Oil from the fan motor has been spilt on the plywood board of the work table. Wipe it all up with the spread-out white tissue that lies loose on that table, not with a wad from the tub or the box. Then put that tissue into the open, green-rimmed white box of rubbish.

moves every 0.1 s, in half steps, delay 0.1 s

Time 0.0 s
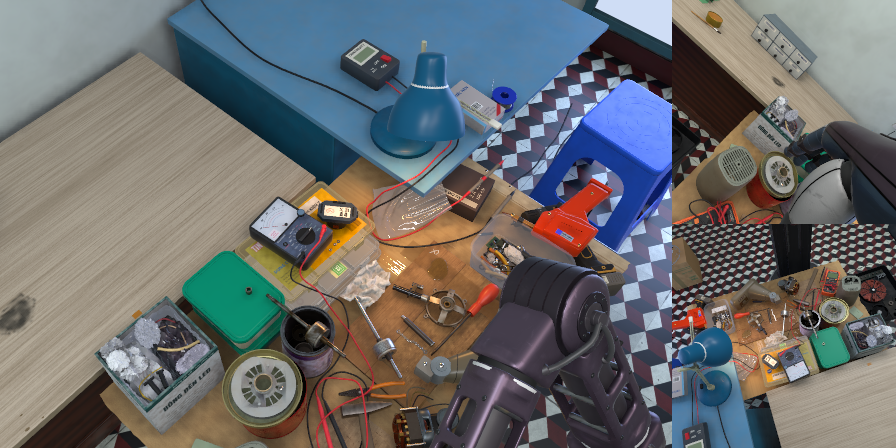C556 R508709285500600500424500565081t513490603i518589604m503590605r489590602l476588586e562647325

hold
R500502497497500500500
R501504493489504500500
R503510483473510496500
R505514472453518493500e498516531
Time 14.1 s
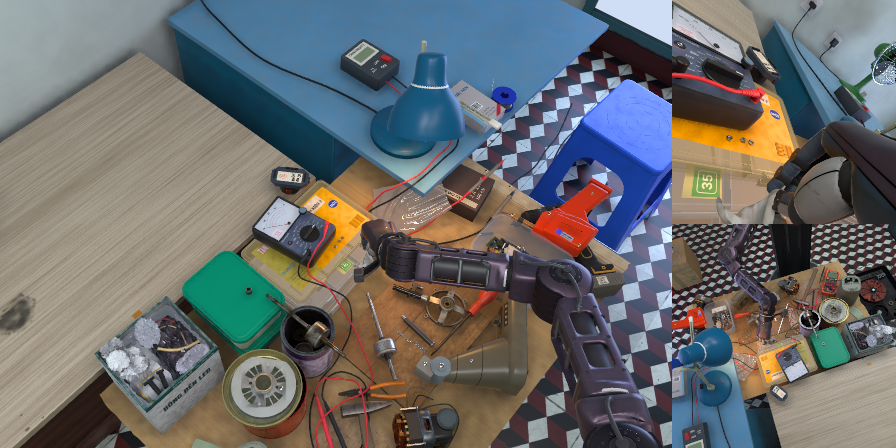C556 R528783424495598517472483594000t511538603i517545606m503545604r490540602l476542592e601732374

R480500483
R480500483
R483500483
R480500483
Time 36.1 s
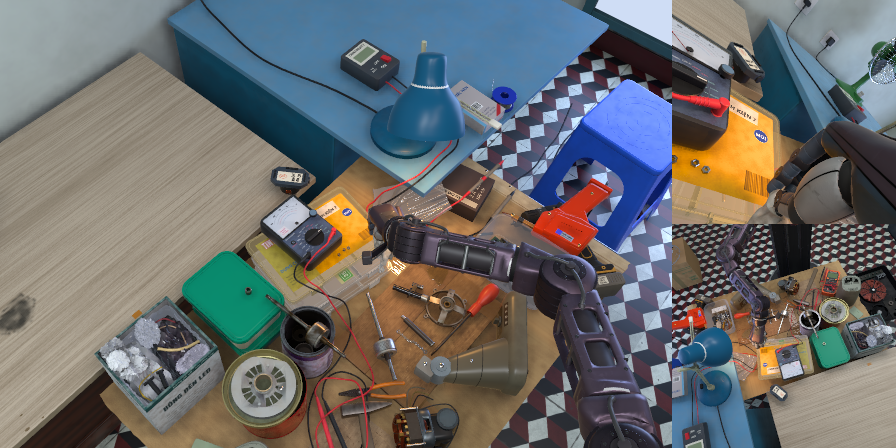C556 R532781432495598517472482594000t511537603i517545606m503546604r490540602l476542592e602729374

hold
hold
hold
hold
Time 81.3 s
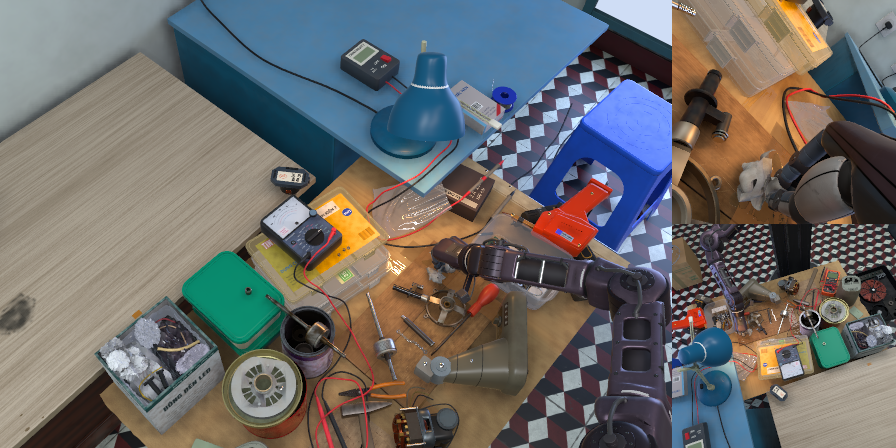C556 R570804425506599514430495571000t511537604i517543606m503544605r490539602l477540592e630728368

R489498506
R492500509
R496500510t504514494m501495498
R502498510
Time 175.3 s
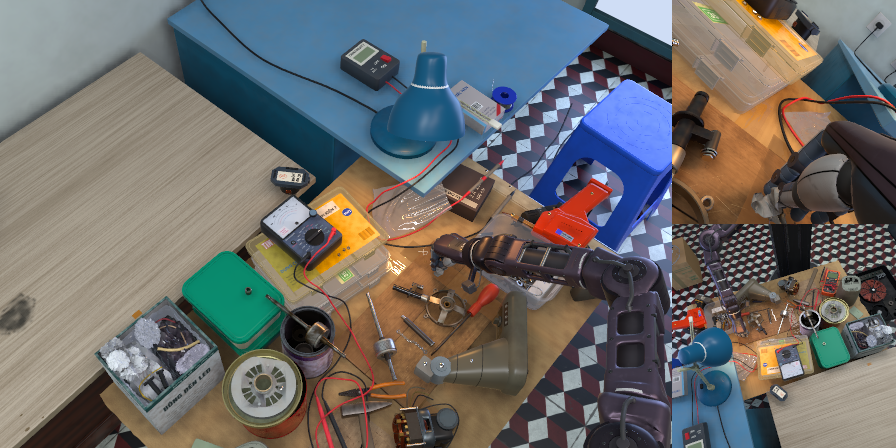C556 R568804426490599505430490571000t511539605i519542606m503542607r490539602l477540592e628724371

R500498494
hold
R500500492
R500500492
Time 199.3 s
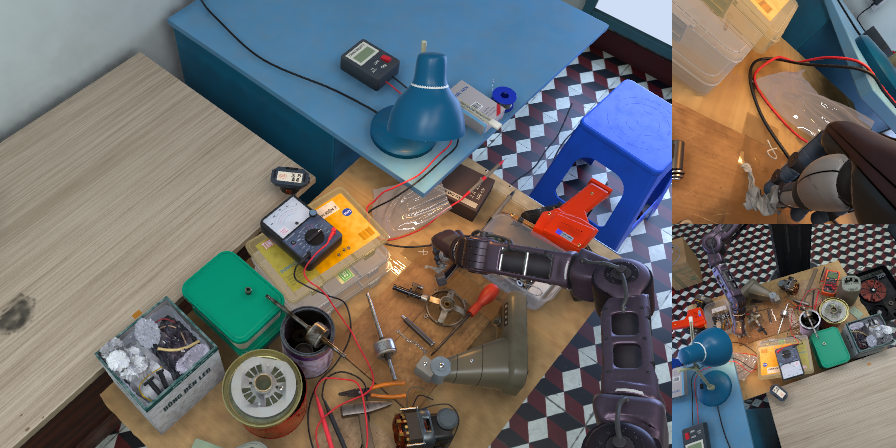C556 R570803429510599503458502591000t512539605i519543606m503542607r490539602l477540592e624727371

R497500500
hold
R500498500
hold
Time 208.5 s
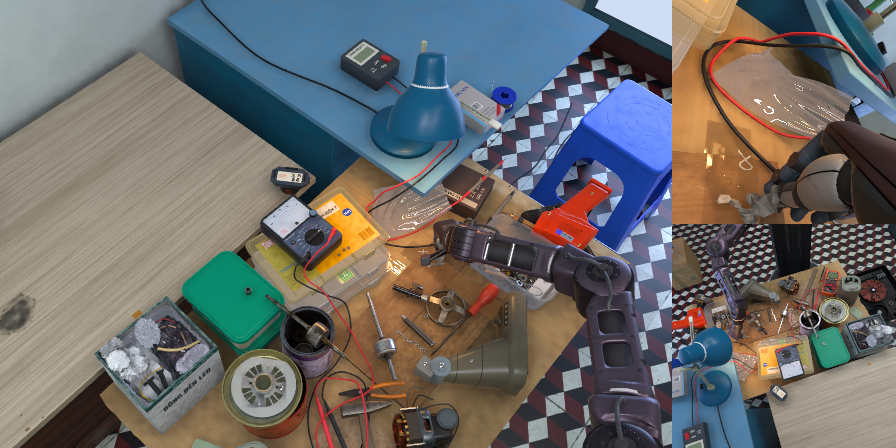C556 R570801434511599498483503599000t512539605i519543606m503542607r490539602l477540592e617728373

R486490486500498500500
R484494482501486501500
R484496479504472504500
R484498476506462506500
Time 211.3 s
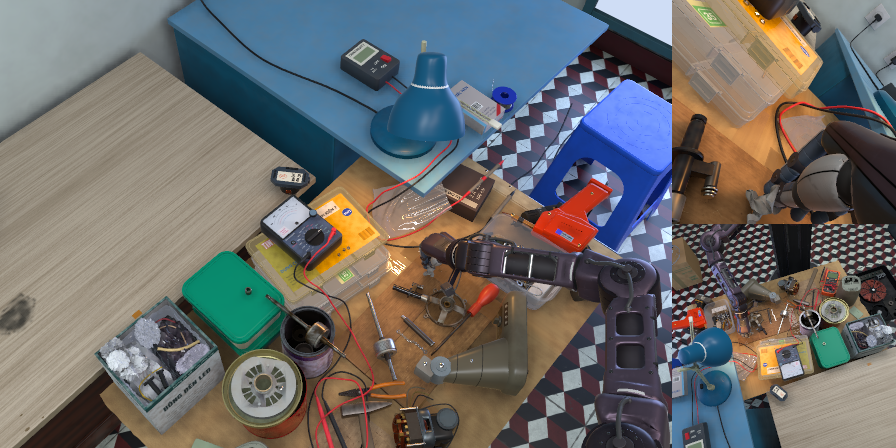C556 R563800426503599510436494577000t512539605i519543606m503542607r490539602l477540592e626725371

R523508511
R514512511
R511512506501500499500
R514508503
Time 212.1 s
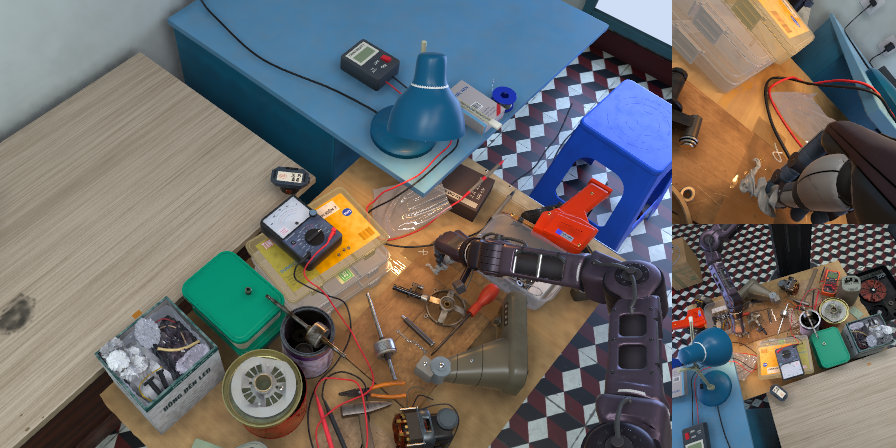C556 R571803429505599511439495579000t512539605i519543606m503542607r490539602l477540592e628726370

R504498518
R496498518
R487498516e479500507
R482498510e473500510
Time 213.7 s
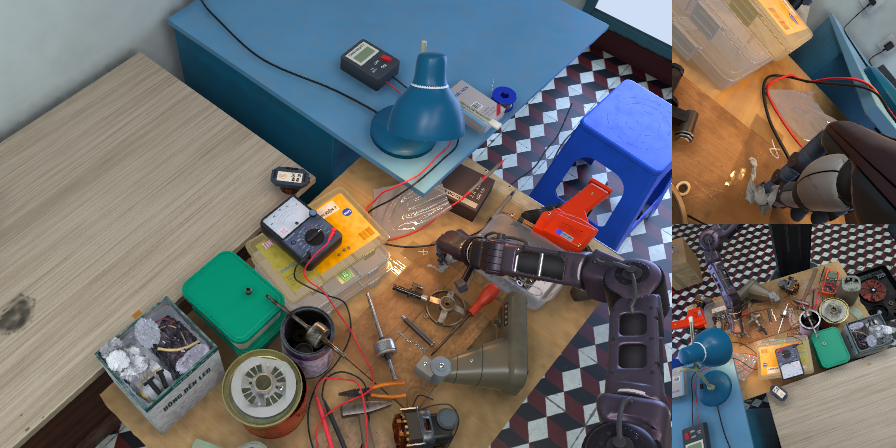C556 R572803429505599511439495579000t512539605i519543606m503542607r490539602l477540592e628725370

R495500520
R487498516
R480498509
R479498502
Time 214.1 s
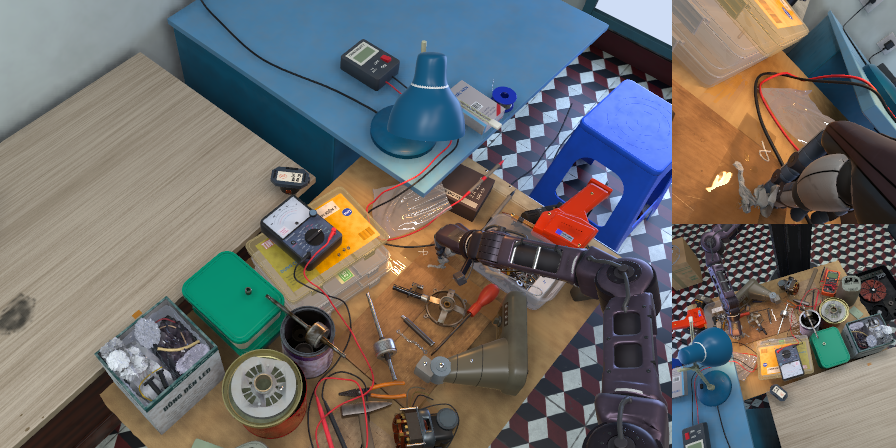C556 R571803433505599510439495579000t512539605i519543606m503542607r490539602l477540592e625725371

R479498493
R481498485
R490498479
R500498477
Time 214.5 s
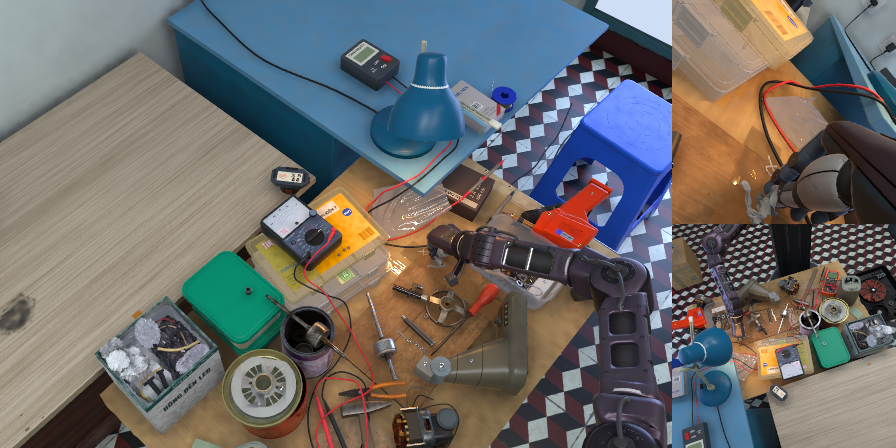C556 R567803432505599511439495579000t512539605i519543606m503542607r490539602l477540592e623726372

R508498477
R515500481
R521500490
R521500498
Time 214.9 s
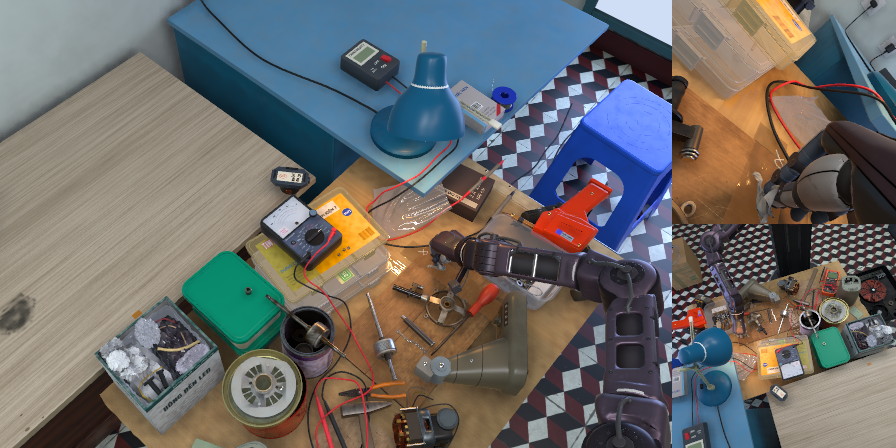C556 R569803429505599511439494579000t512539605i519543606m503542607r490539602l477540592e626726371

R518498507
R513498515
R506498520
R495500520
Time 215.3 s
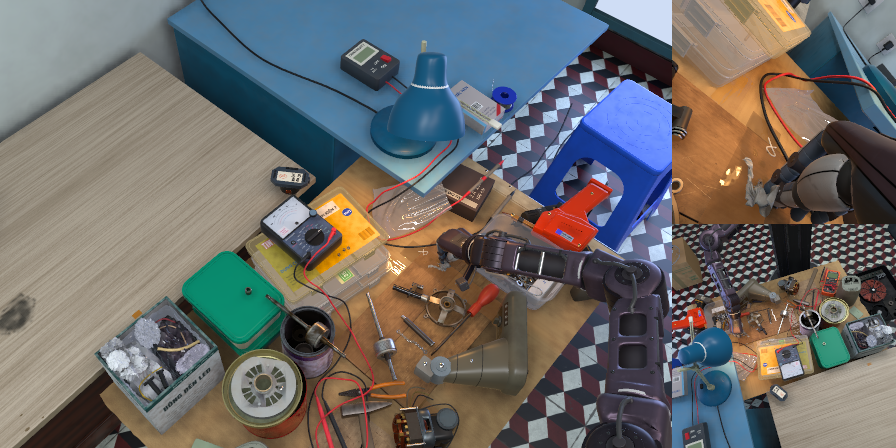C556 R573803431505599511439495579000t512539605i519543606m503542607r490539602l477540592e628725370

R487498516
R482498510
R479498502
R477498495
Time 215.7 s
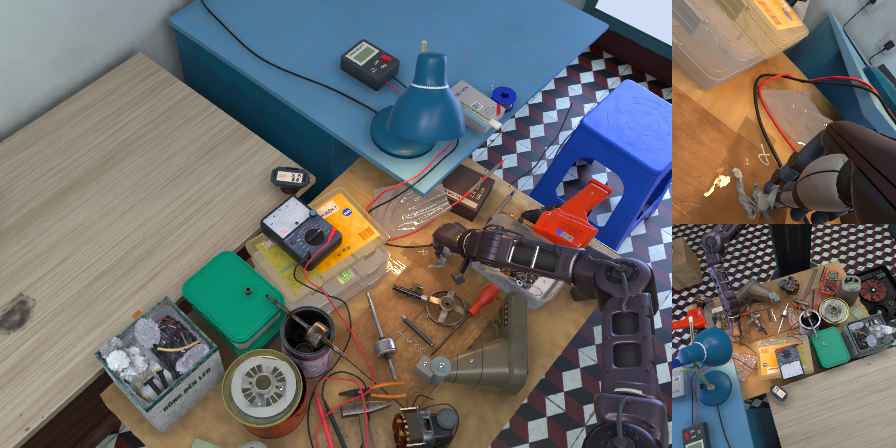C556 R570803434505599510439495579000t512539605i519543606m503542607r490539602l477540592e625726371

hold
hold
hold
hold
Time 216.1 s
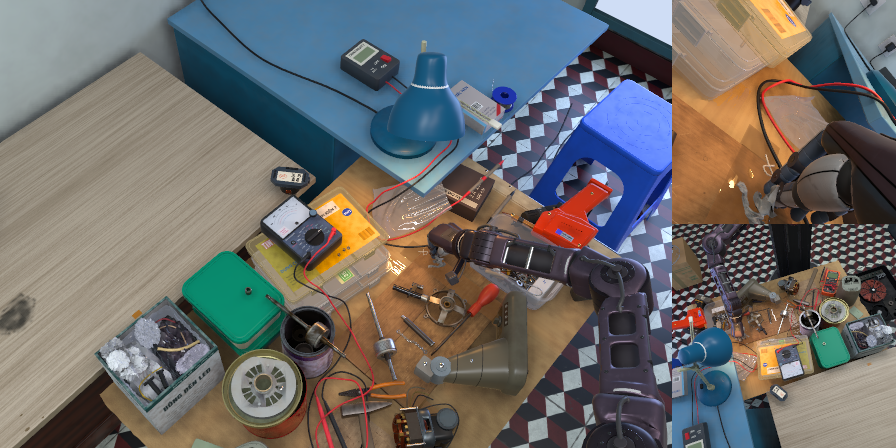C556 R568803433505599511439495579000t512539605i519543606m503542607r490539602l477540592e623727372

R499500496
R496500487
R494498480
R500498477
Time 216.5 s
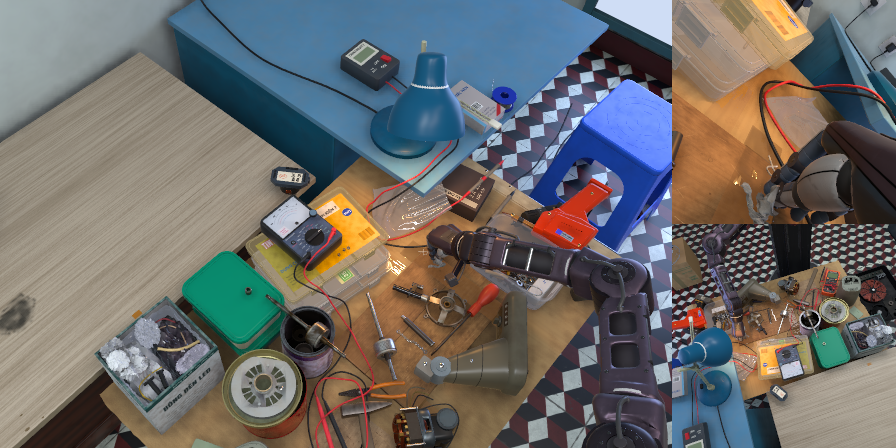C556 R567803432505599511439495579000t512539605i519543606m503542607r490539602l477540592e623727371

R507500476
R507500476
R507498476
R511498483
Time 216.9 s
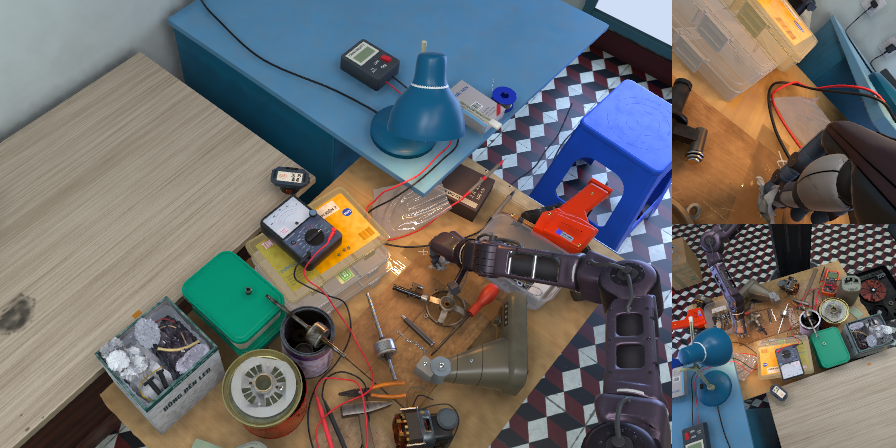C556 R568803428505599511439494579000t512539605i519543606m503542607r490539602l477540592e627726371

R515498493
R518498504
R513500513
R504500518
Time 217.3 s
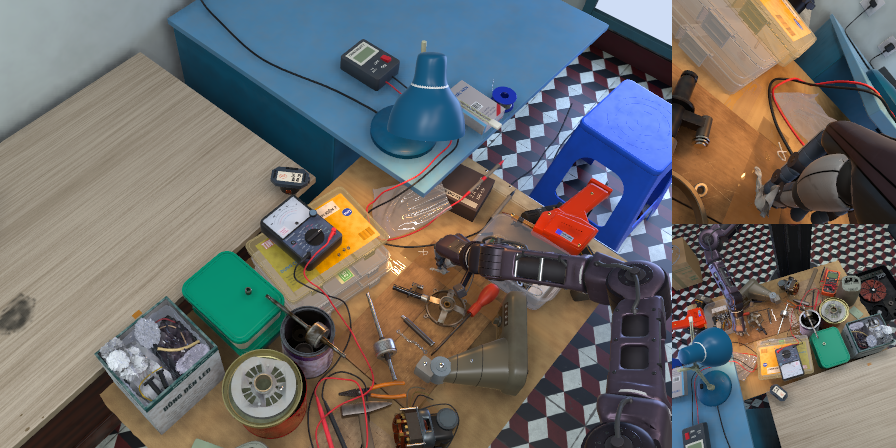C556 R571803427505599511439495579000t512539605i519543606m503542607r490539602l477540592e629725370

R496500518
R486498514
R480498509
R479498499e482500507
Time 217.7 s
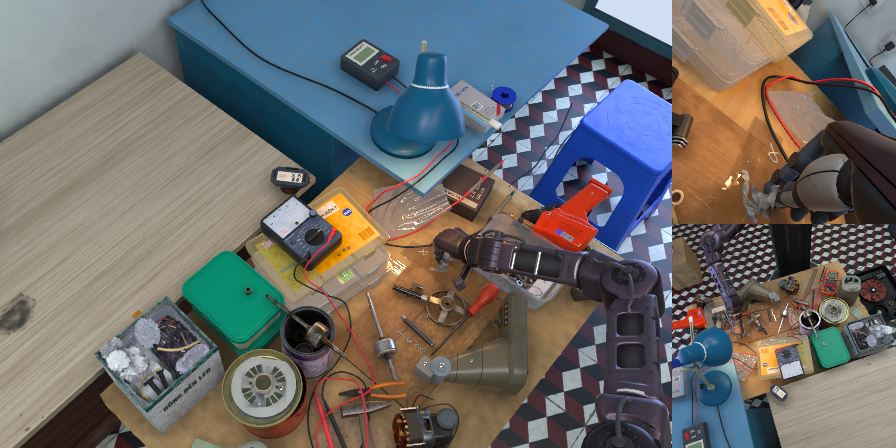C556 R570803431505599511439495579000t512539605i519543606m503542607r490539602l477540592e627726370

R480498489
R487498482
R494498477
R504498479
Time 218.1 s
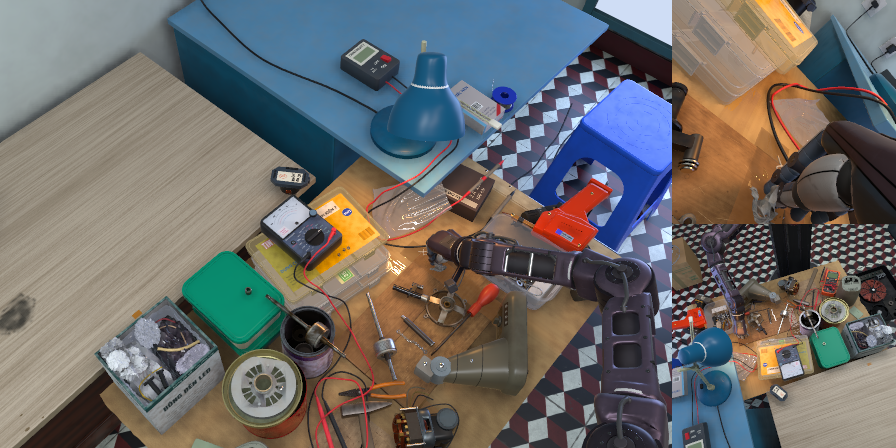C556 R567803429505599511439495579000t512539605i519543606m503542607r490539602l477540592e625726371

R513498481
R520500488
R521500498
R519498510
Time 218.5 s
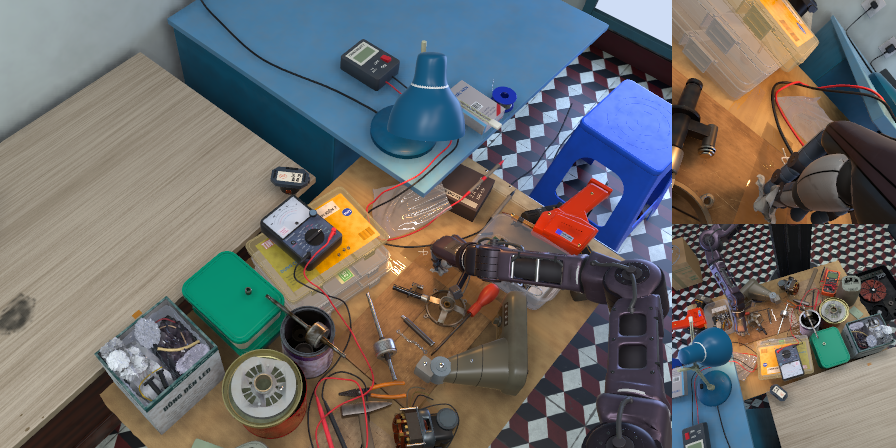C556 R570803426505599511439494579000t512539605i519543606m503542607r490539602l477540592e628725370

R512498517
R502498518
R493500518
R485500513
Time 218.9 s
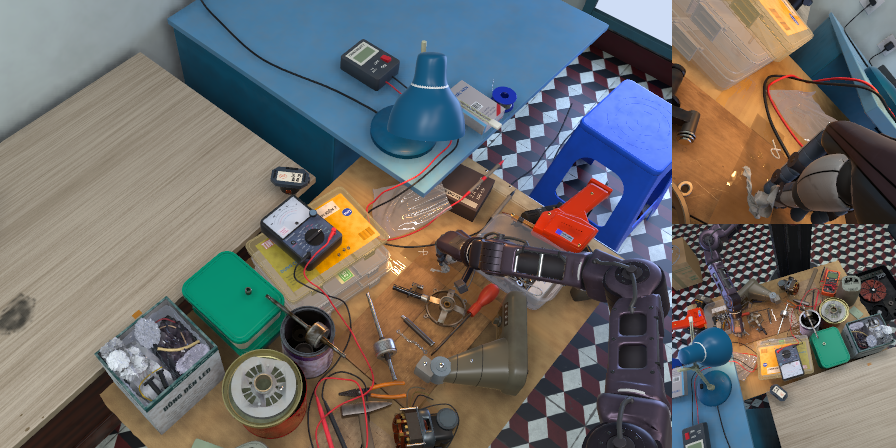C556 R571803429505599511439495579000t512539605i519543606m503542607r490539602l477540592e628725370

R480498506
R479498496
R481498487
R486498480
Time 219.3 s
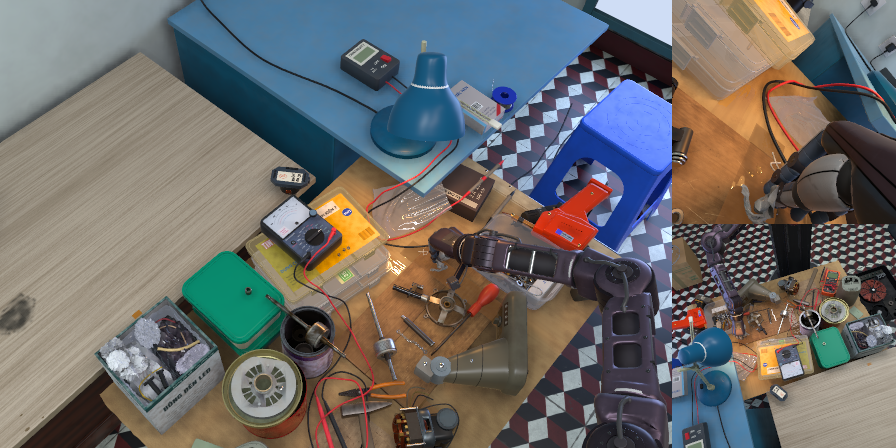C556 R568803430505599511439495579000t512539605i519543606m503542607r490539602l477540592e625726371

R490496479
R484492479
R477486483
R472484483
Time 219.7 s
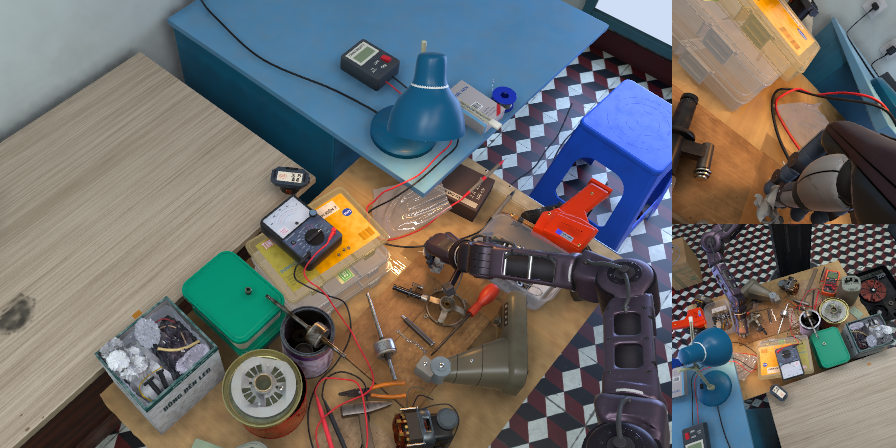C556 R565802427505599511439495579000t512539605i519543606m503542607r490539602l477540592e625726371

R473484485
R483490492
hold
hold
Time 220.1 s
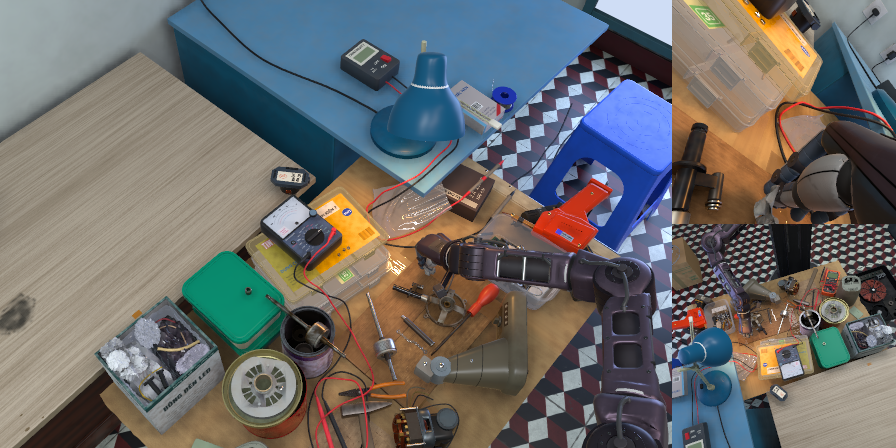C556 R561800425505599511439495579000t512539605i519543606m503542607r490539602l477540592e624726371

hold
hold
hold
hold
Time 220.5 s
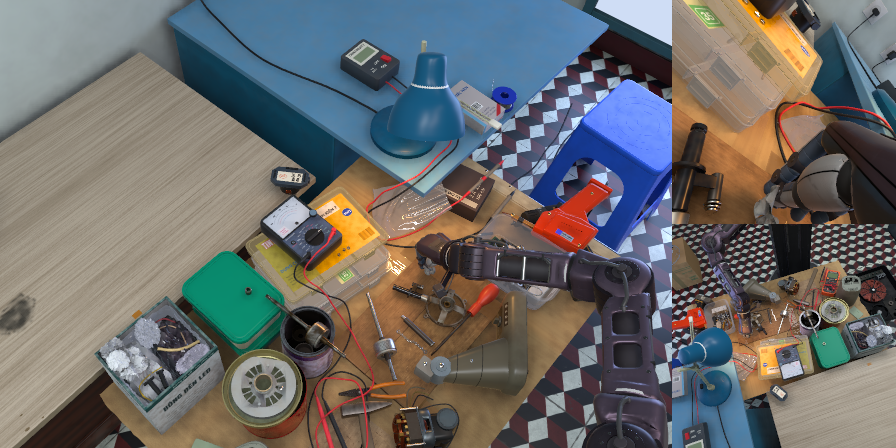C556 R561800425505599511439495579000t512539605i519543606m503542607r490539602l477540592e624726371

hold
hold
hold
hold
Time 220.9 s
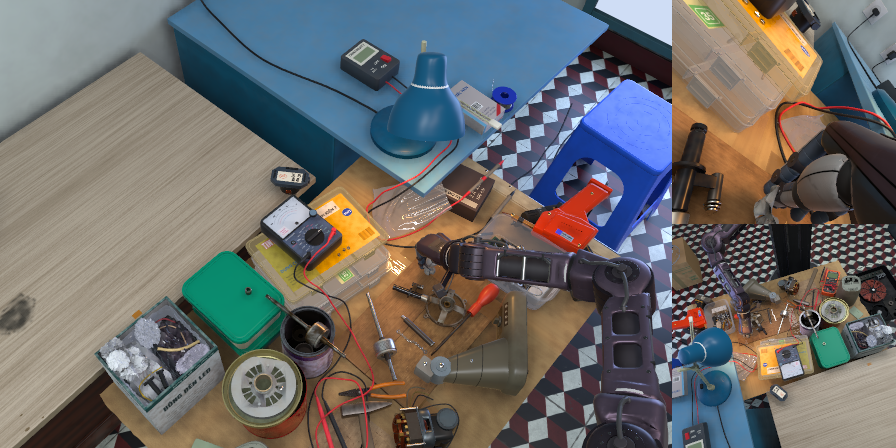C556 R561800425505599511439495579000t512539605i519543606m503542607r490539602l477540592e624726371

hold
R509498506
R519500515
R526500522500502500500
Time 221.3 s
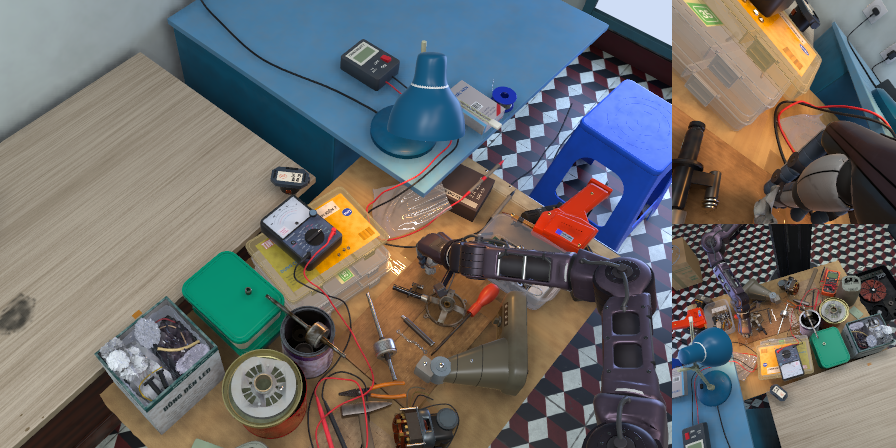C556 R562800426505599511439495579000t512539605i519543606m503542607r490539602l477540592e624726371

R526500522
R523502520
R520506517
R519508513
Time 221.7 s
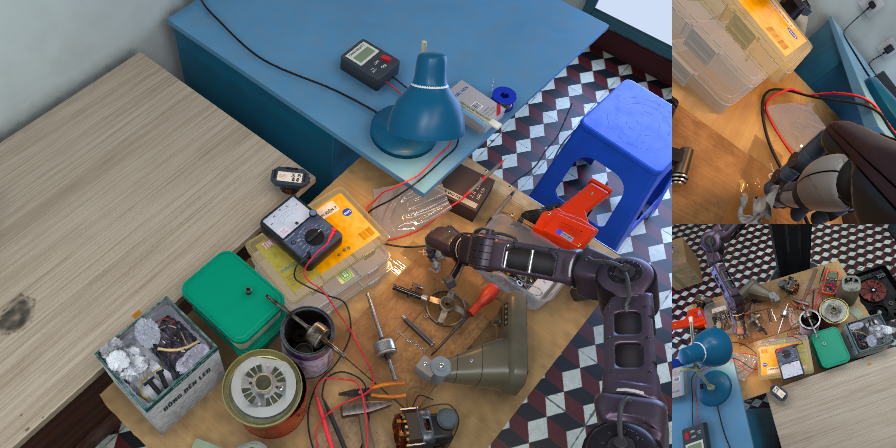C556 R567801430505599510439495579000t512539605i519543606m503542607r490539602l477540592e625725371

R518510507
R520506503
R521502501
R520500508
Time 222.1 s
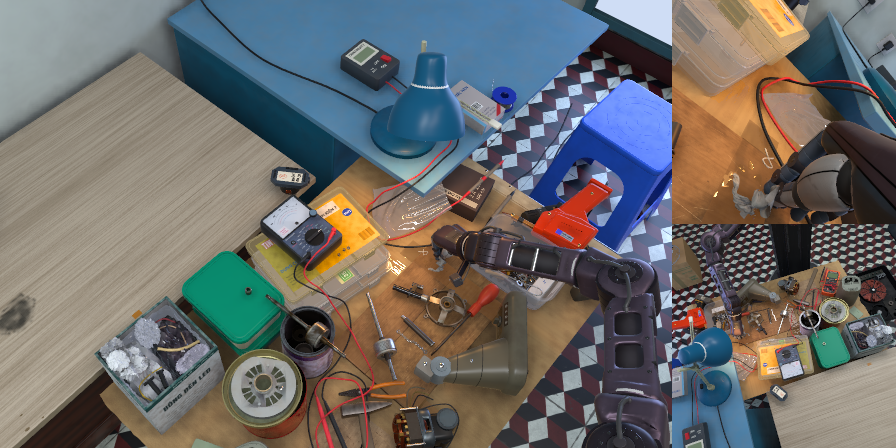C556 R570802432505599510439495579000t511539605i519543606m503542607r490539602l477540592e626726371

R513500515
R503498520
R490498519
R483498512
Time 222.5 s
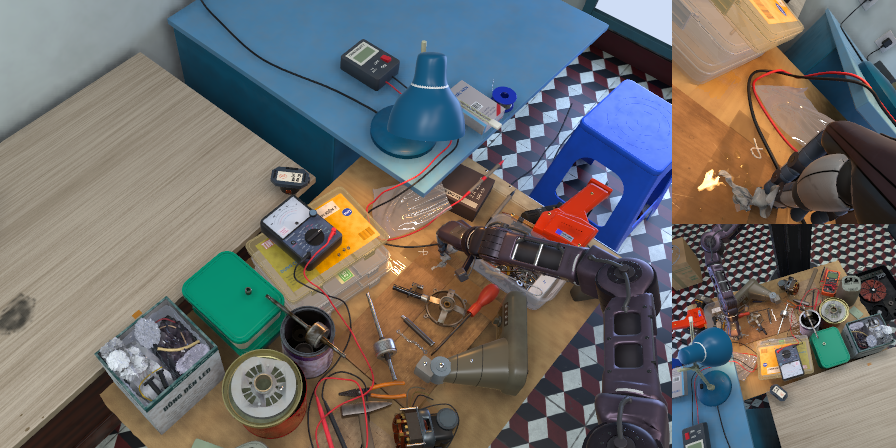C556 R572803435505599510439495579000t511539605i519543606m503542607r490539602l477540592e625725371

R477498503
R477498492
R483498483
R494498477e504492501
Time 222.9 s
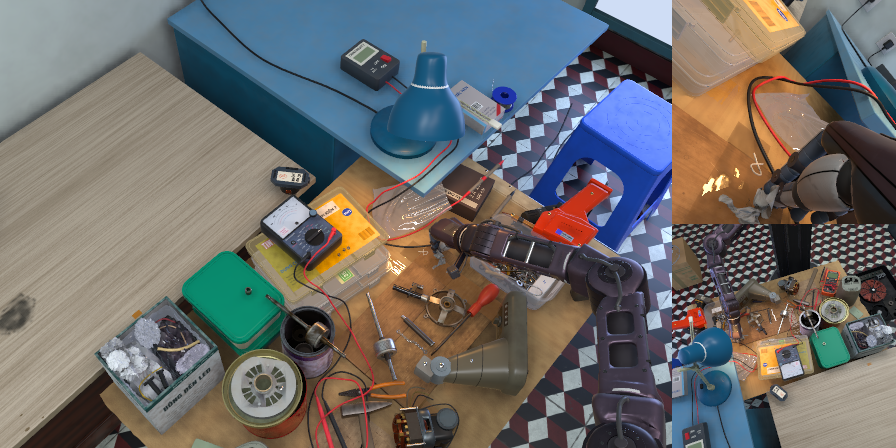C556 R568803436505599510439495579000t511539605i519543606m503542607r490539602l477540592e622727372

R504498476e513490498
R514498480
R521500487
R521498501
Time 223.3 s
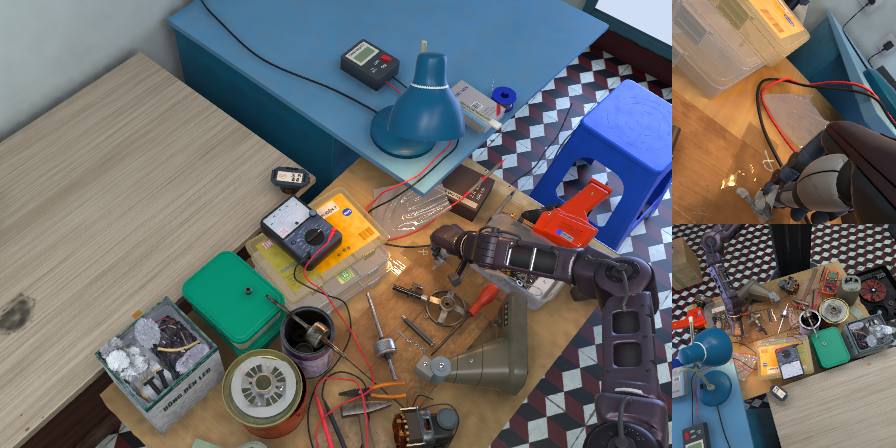C556 R570803432505599511439495579000t511539605i519543606m503542607r490539602l477540592e625725371

R519498513
R509498517
R499500518
R487500516
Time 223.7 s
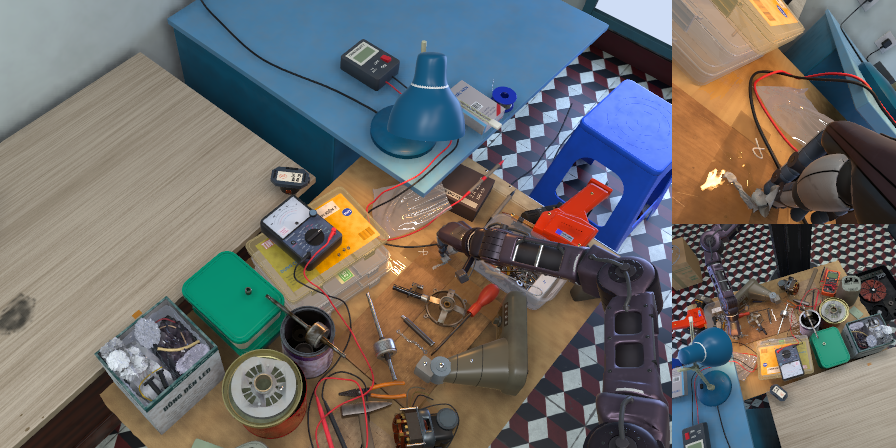C556 R573802434505599510439495579000t511539605i519543606m503542607r490539602l477540592e626725371

R480498512
R477496500
R480498489
R487498479
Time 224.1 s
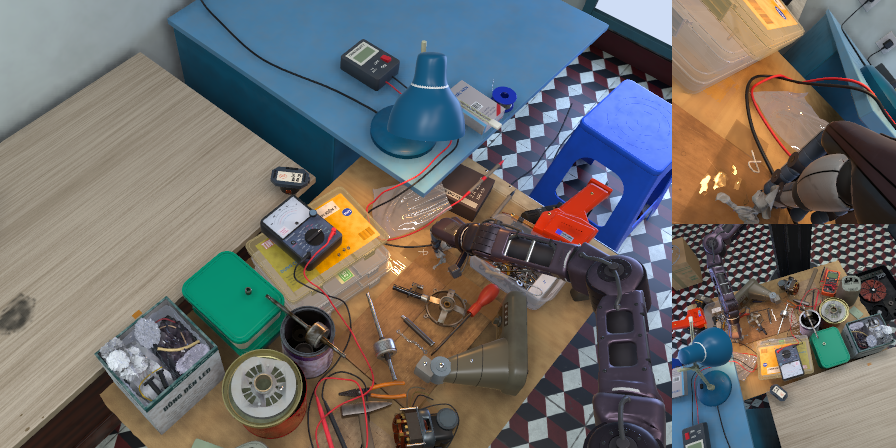C556 R569802436505599510439495579000t511539605i519543606m503542607r490539602l477540592e622726372

R495500476
R508498477
R517498483
R521498493
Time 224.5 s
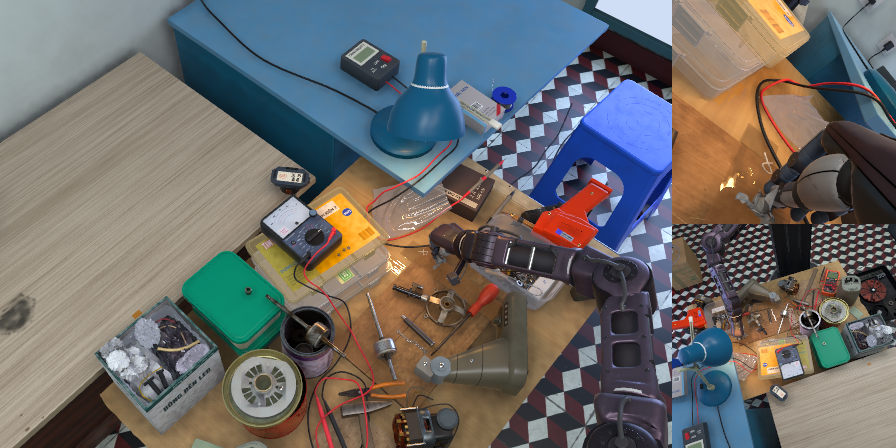C556 R569802432505599511439495579000t511539605i519543606m503542607r490539602l477540592e624725371

R521498504
R516500513
R506500520
R492498520
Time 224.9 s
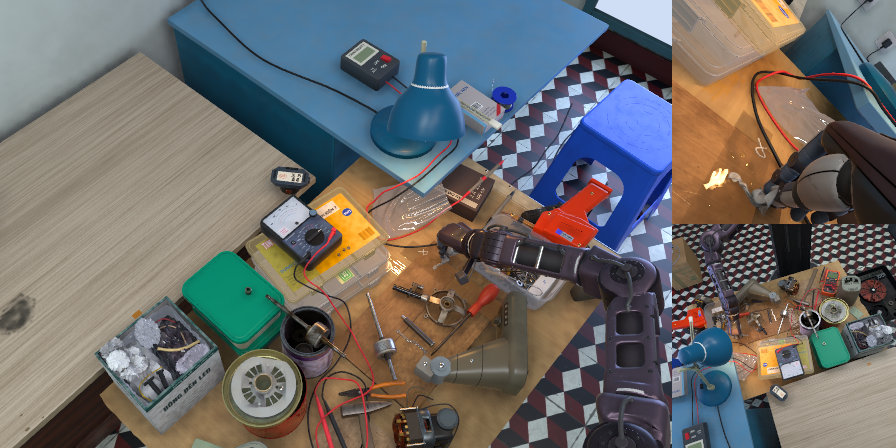C556 R573803434505599510439495579000t511539605i519543606m503542607r490539602l477540592e626725371

R485498516
R480498506
R479498496
R481498485
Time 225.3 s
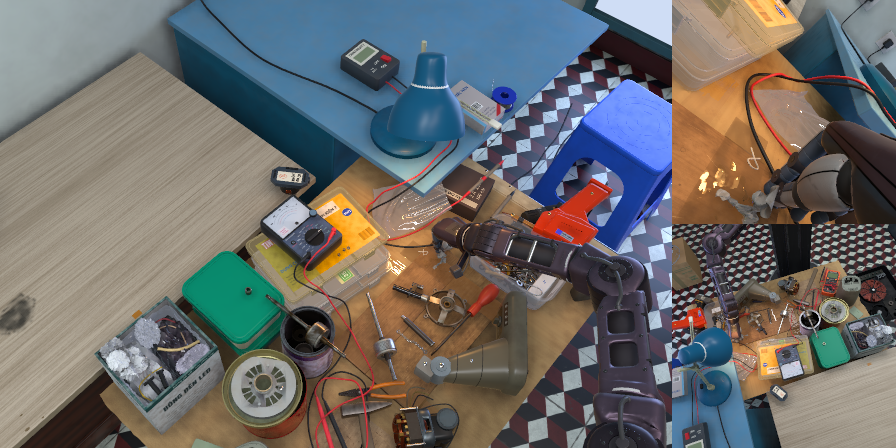C556 R570802436505599510439495579000t511539605i519543606m503542607r490539602l477540592e622726372

R488500478
R501498476
R511498477
R520498486
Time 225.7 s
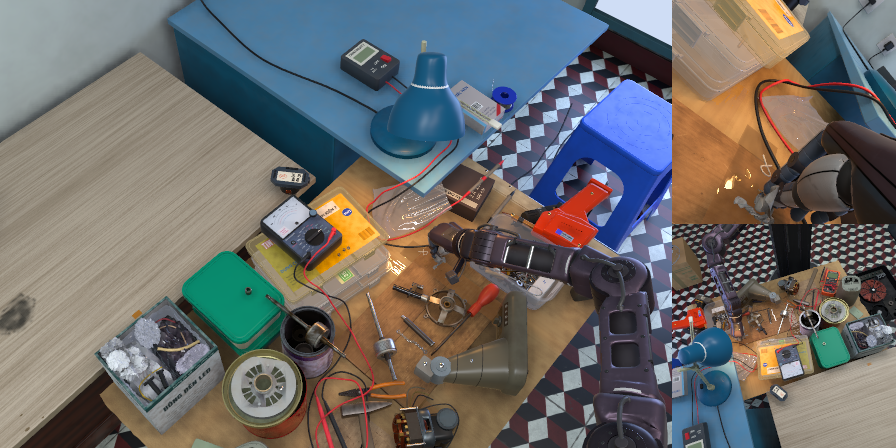C556 R569802433505599511439495579000t511539605i519543606m503542607r490539602l477540592e623726372

R521498496
hold
R506500500
hold
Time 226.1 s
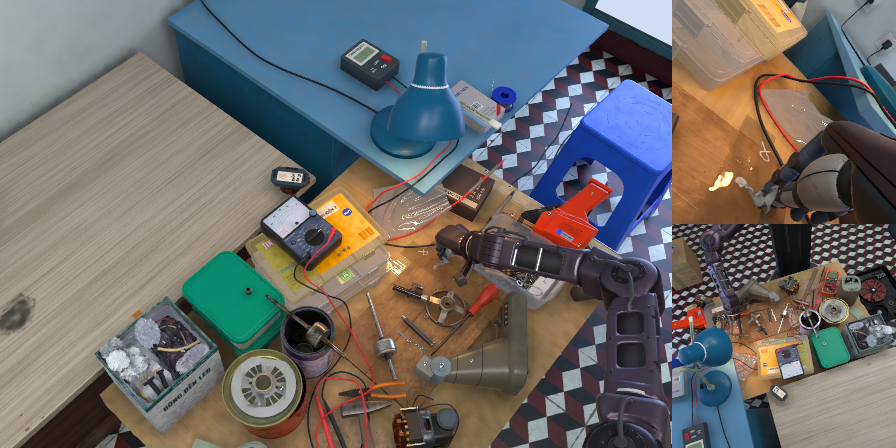C556 R572802432505599511439495579000t511539605i519543606m503542607r490539602l477540592e627725371

R500500497
hold
hold
hold
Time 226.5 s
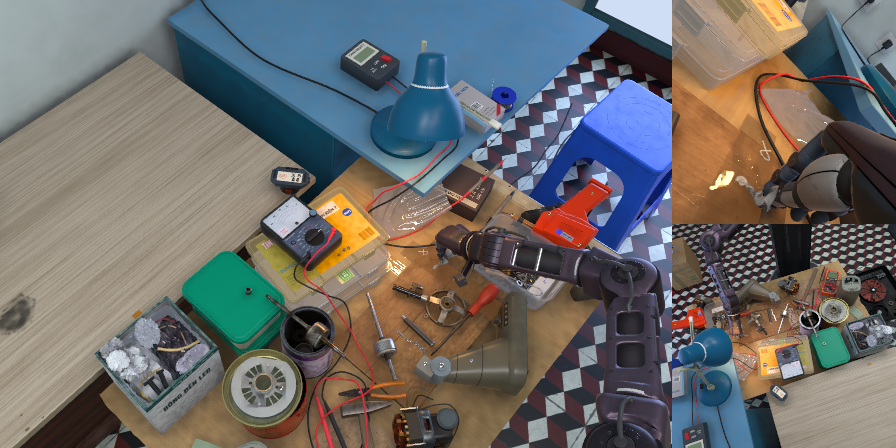C556 R572803432505599510439495579000t511539605i519543606m503542607r490539602l477540592e627725371

R504498507
R507498515
R500498520
R490498519
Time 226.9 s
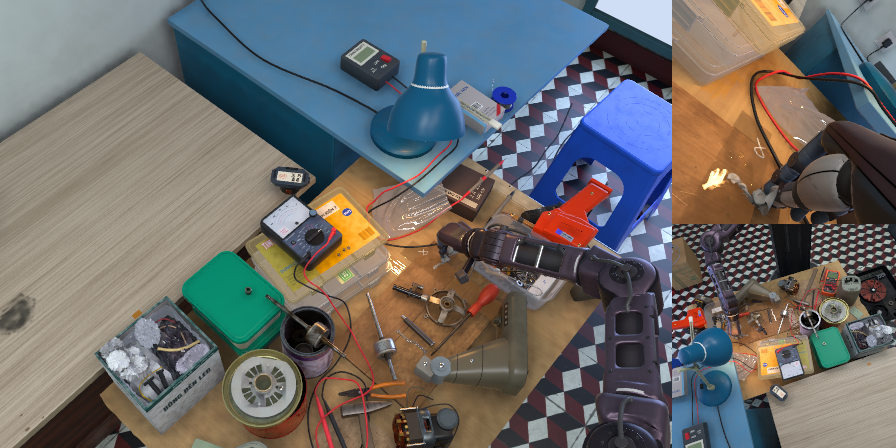C556 R573803434505599510439495579000t511539605i519543606m503542607r490539602l477540592e626725371

R482498513
R477498503
R479498490
R484498482
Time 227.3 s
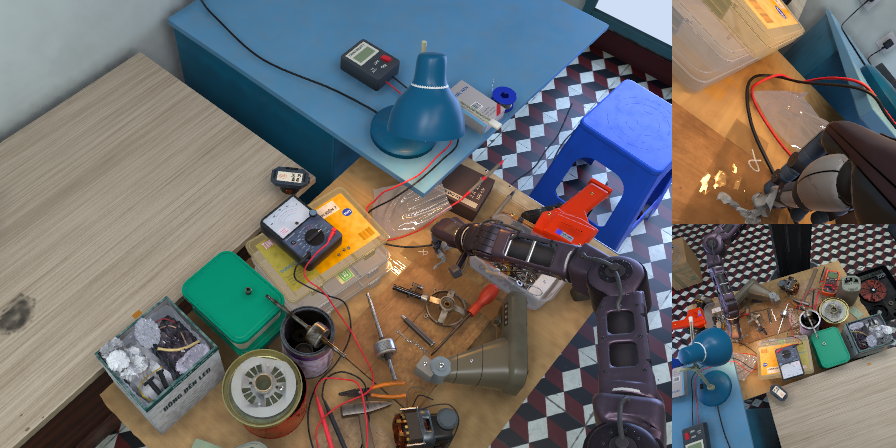C556 R569802436505599510439495579000t511539605i519543606m503542607r490539602l477540592e622726372

R494500477
R504500479
R511498491
R514498505
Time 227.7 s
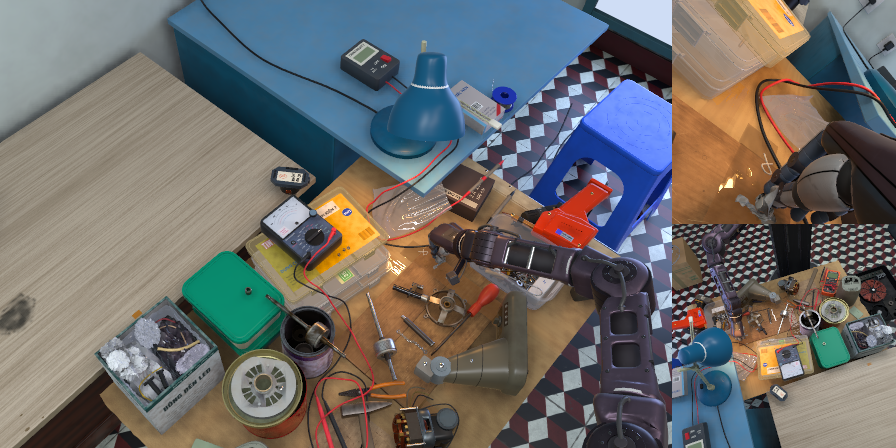C556 R569803433505599511439495579000t511539605i519543606m503542607r490539602l477540592e624726371

hold
R504498504
hold
hold
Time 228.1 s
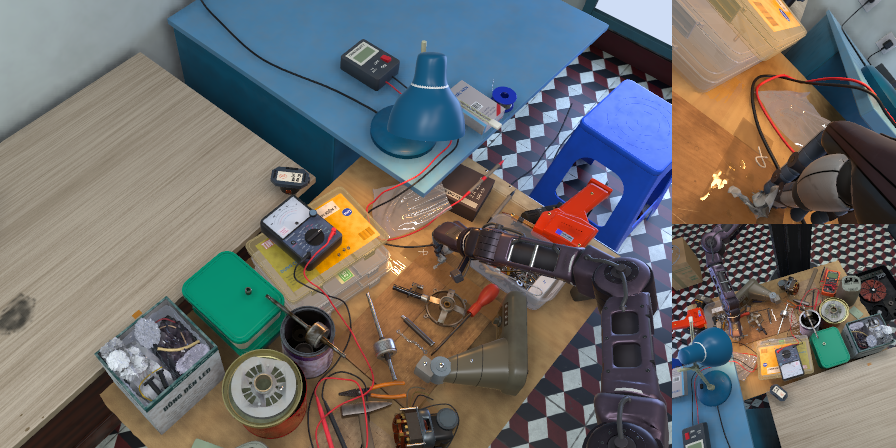C556 R570802434505599510439495579000t511539605i519543606m503542607r490539602l477540592e624726371

hold
hold
hold
hold
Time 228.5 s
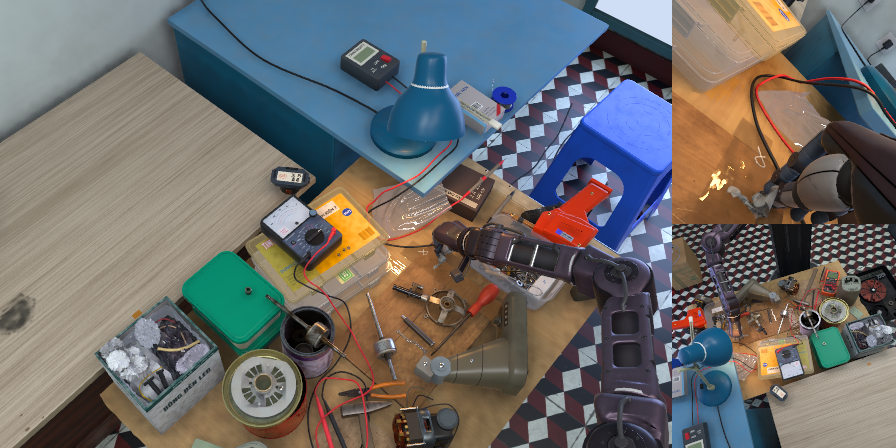C556 R570802434505599510439495579000t511539605i519543606m503542607r490539602l477540592e624726371

hold
hold
hold
hold
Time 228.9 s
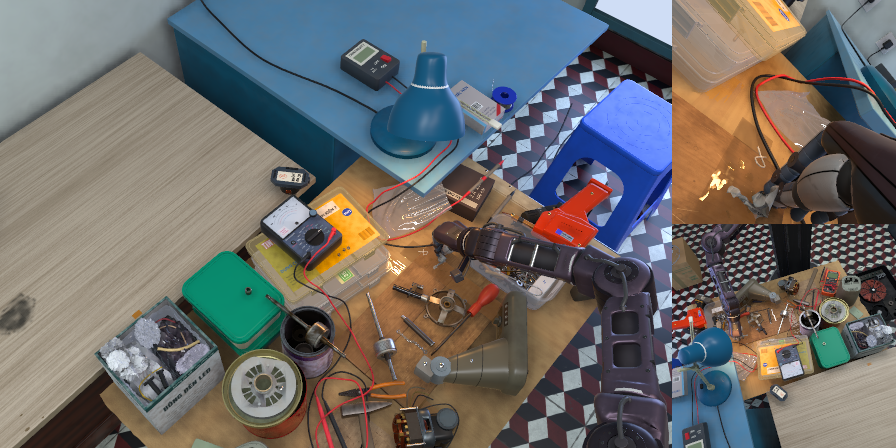C556 R570802434505599510439495579000t511539605i519543606m503542607r490539602l477540592e624726371

R504500490
R510500484
R515500481
R515500481
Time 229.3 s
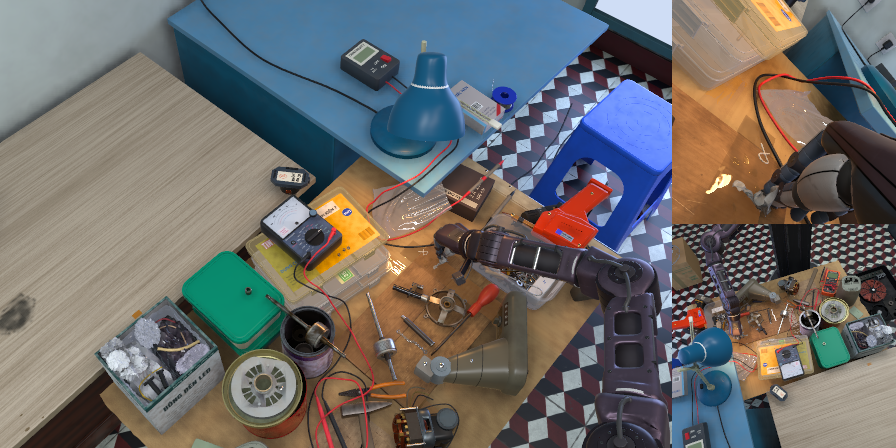C556 R572803433505599511439495579000t511539605i519543606m503542607r490539602l477540592e626725371

R511500480
R508500480
R501500479
R493500482
